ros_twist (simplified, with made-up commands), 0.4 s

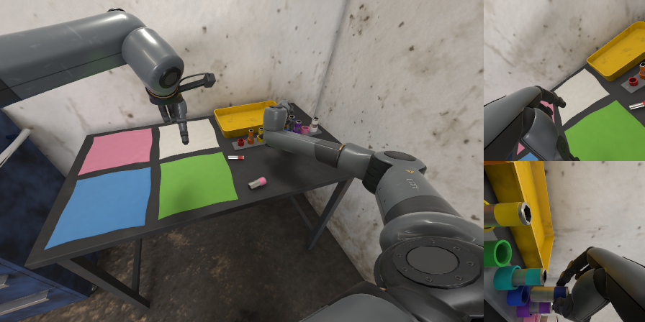R 712 -500 897, 7 -79 -61, 95 -14 29, 7, tips 17 29 123, 25 60 125, 6 45 64, -14 43 56. L 605 -49 1024, 0 0 -100, -100 0 0, 71, tips 17 13 122, 29 -105 124, 6 -44 75, -13 -40 67. Base. Camera 127 -32 1311, 68 -28 -68, -38 -92 0

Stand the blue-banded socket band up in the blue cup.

right_twist: {linear: {x: 0.002, y: 0.005, z: -0.007}, angular: {x: 0.02, y: 0.06, z: 0.00}}
right_gripper: {position: 0.000}
right_thumb: {thumb_x: 0.000, thumb_y: 0.000, thumb_z: 0.000}
right_index: {index_x: 0.000, index_y: 0.000, index_z: 0.000}
right_middle: {middle_x: 0.000, middle_y: 0.000, middle_z: 0.000}
right_ring: {ring_x: 0.000, ring_y: 0.000, ring_z: 0.000}
left_twist: {linear: {x: 0.000, y: 0.000, z: 0.000}, angular: {x: 0.00, y: 0.00, z: 0.00}}
left_gripper: {position: 0.071}
left_thumb: {thumb_x: 0.000, thumb_y: 0.000, thumb_z: 0.000}
left_index: {index_x: 0.000, index_y: 0.000, index_z: 0.000}
left_middle: {middle_x: 0.000, middle_y: 0.000, middle_z: 0.000}
left_ring: {ring_x: 0.000, ring_y: 0.000, ring_z: 0.000}
cmd_vel: {linear: {x: 0.000, y: 0.000}, angular: {z: 0.000}}
